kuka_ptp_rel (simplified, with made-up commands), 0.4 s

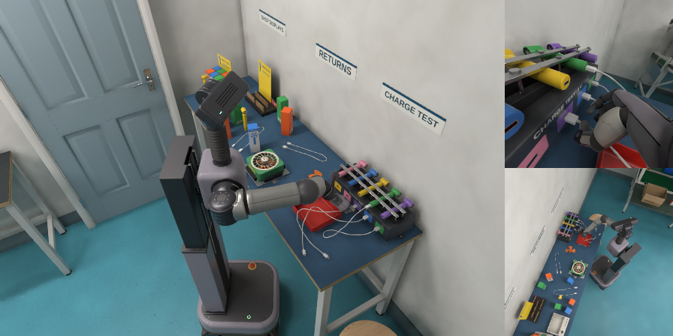R joints 96 -8 47 81 52 73 3, 557 96 55, 54 31 -78, 50 -86 0, 7, tips 15 25 90, 15 53 90, 5 36 62, -8 34 55. Torso joints 772. Base. Camera 285 -910 1260, -10 72 -69, 99 6 -9

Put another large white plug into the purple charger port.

PTP_REL {A1 -2.61, A2 -1.31, A3 -1.07, A4 -3.74, A5 -0.70, A6 -1.28, A7 -0.29}
GRIP(6.6)
SET_thumb({thumb_x 0.2, thumb_y -0.7, thumb_z 1.5})
SET_index({index_x -0.3, index_y 2.7, index_z 1.5})
SET_middle({middle_x -0.3, middle_y -0.2, middle_z 0.7})
SET_ring({ring_x -0.4, ring_y -0.1, ring_z 0.6})
